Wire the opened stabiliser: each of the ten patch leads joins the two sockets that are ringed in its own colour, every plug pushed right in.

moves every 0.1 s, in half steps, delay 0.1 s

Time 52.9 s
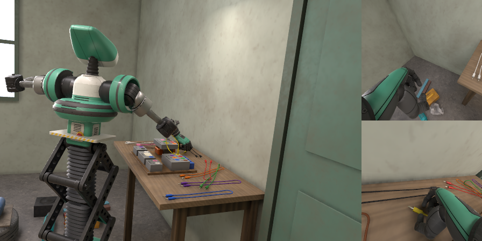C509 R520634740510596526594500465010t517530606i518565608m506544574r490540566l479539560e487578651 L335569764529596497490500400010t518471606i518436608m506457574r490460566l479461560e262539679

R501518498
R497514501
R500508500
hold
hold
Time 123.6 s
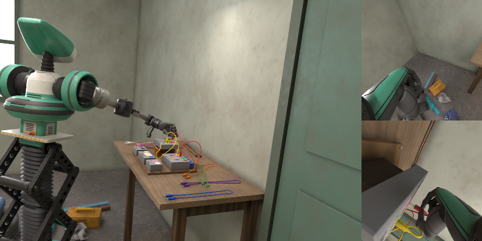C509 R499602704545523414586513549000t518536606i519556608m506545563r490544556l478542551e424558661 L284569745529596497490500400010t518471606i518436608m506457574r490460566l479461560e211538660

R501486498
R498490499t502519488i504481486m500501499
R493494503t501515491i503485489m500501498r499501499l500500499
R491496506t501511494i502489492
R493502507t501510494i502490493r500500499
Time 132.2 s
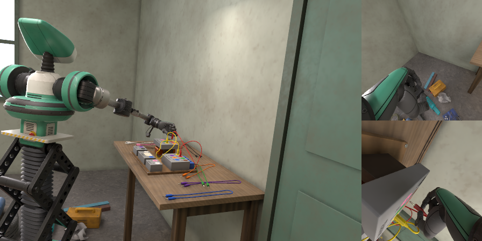C509 R498600703545517412586519547000t520535606i519556608m506546563r490544556l478542551e423558662 L285569746529596497490500400010t518471606i518436608m506457574r490460566l479461560e211539660

R498500489 B505499501
R497500486 B506499501
R496500483t499511494i502490494 B506499502
R495500485 B506499502
R495500485 B506499502
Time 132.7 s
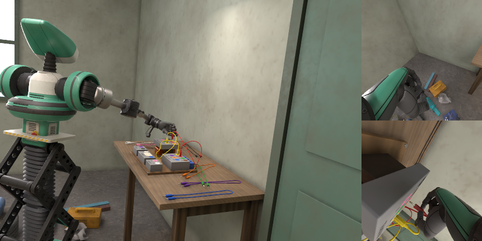C509 R498600704545517412586519548000t520535606i519556608m506546563r490544556l478542551e433558658 L285569748529596497491500400010t518471606i518436608m506457574r490460566l479461560e213539662

R496498488500502500500 B505499501
R496500491 B504499501
R496498491 B504500501
R498498492
B501500500
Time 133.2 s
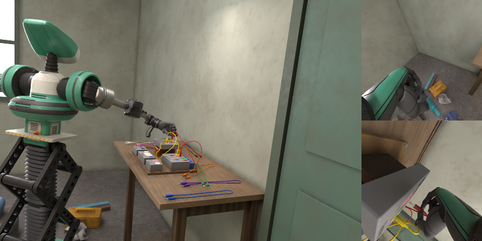C509 R498600704545517412586519548000t520535606i519556608m506546563r490544556l478542551e438558657 L286569750529596498491500400010t518471606i518436608m506457574r490460566l479461560e214539664

hold
R499498497
hold
hold
hold
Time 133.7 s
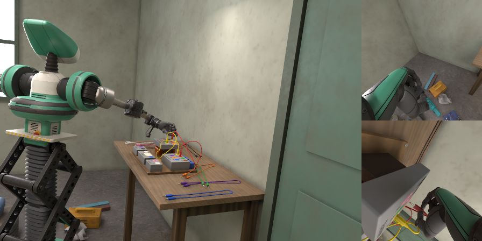C509 R498600703545517412586519548000t520535606i519556608m506546563r490544556l478542551e439558657 L286569750529596498491500400010t518471606i518436608m506457574r490460566l479461560e214539664

R507498500
R514498500
R512500500
R504504500
R502508501
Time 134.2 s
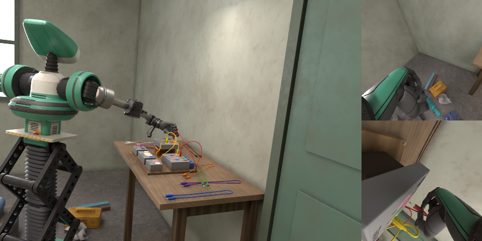C509 R500600704545517412586519547000t520535606i519556608m506546563r490544556l478542551e438558657 L286569750529596498491500400010t518471606i518436608m506457574r490460566l479461560e214539664

R500508500
R500506500t498511493
R500508500t499512493i502488493
R500506500t500514491i503486490
Rt501511494i501488492
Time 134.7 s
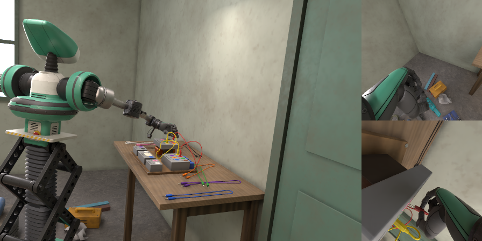C509 R500602704545517412586519548000t517536606i521556608m506546563r490544556l478542551e437558658 L286569750529596498491500400010t518471606i518436608m506457574r490460566l479461560e214539664

Rt502511494r500500499
Rt503513493i501487491
Rt503511494i500488492
hold
Rt503510495i501489493
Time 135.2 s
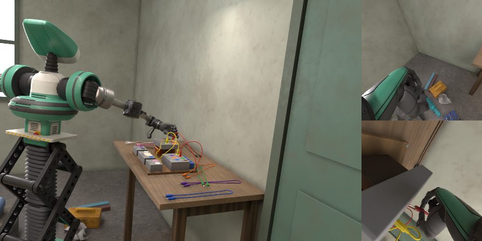C509 R500602704545517412586519548000t517536606i521556608m506546563r490544555l478542551e437558658 L286569750529596498491500400010t518471606i518436608m506457574r490460566l479461560e214539664

Rt503513493i500487491
Rt503515491i500485489
Rt504518489i501483487
Rt504520487i503481485
Rt505522485i505479483
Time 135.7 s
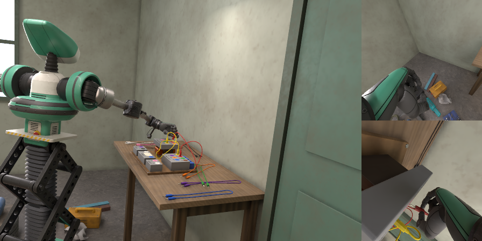C509 R500602704545517412586519548000t516536606i519556608m506546563r490544555l478542551e437558658 L286569750529596498491500400010t518471606i518436608m506457574r490460566l479461560e214539664

Rt505523484i505478482
hold
R503496499
R504494500
R508496503t505521485i505479483
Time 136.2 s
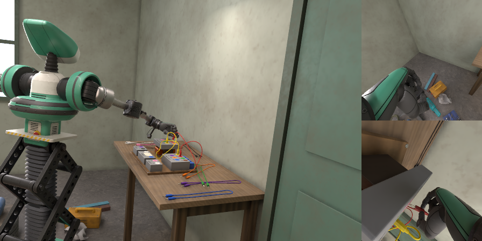C509 R500602704545517412586519548000t517536606i519556608m506546563r490544555l478542551e437558658 L286569750529596498491500400010t518471606i518436608m506457574r490460566l479461560e214539664

R507500504t504517489i504483487m500500499l501500499
R502502504t503513492i503487490m500500498r499501499l500500499
R501504503t502510495i502489493m500500499
R500506500
R500506500t503513493i503487491m500500501r500499501l501500501
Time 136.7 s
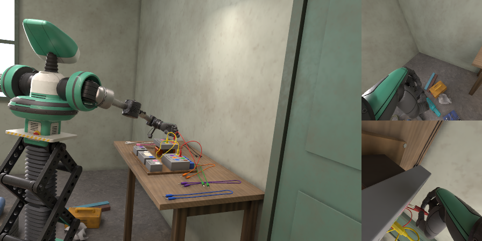C509 R501602704545517412586519547000t518536606i518556608m506546561r489544555l477542550e435558660 L286569750529596498491500400010t518471606i518436608m506457574r490460566l479461560e214539664

R500506500t503515491i503485489
Rt504518489i504483487
Rt504520487i504481485
Rt505522485i505479483
Rt505523484i505478482
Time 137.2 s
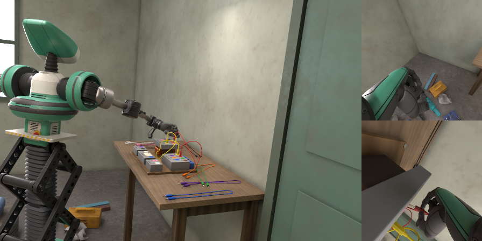C509 R501602704545517412586519548000t517536606i519556608m506546562r490543556l478542551e435559660 L286569750529596498491500400010t518471606i518436608m506457574r490460566l479461560e214539664

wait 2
R500504500
R497502501
R493502503
R492502505
R491504504
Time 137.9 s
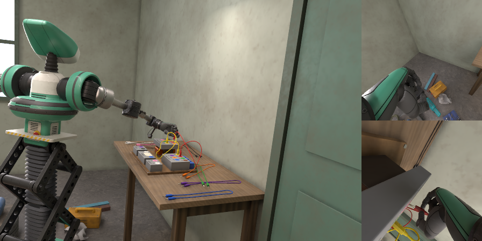C509 R501602705545517412586519548000t518536606i519556608m506546562r490543556l478542551e435559660 L286569750529596498491500400010t518471606i518436608m506457574r490460566l479461560e214539664

R492504502
hold
hold
R500506500
hold
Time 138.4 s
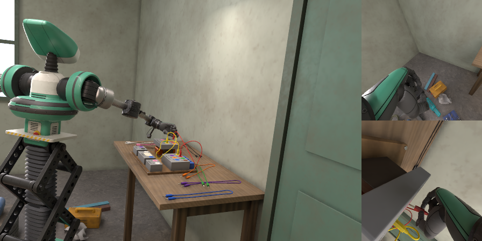C509 R499602705545517412586519548000t518536606i519556608m506546562r490543556l478542551e435559660 L286569750529596498491500400010t518471606i518436608m506457574r490460566l479461560e214539664

hold
hold
hold
hold
hold
hold
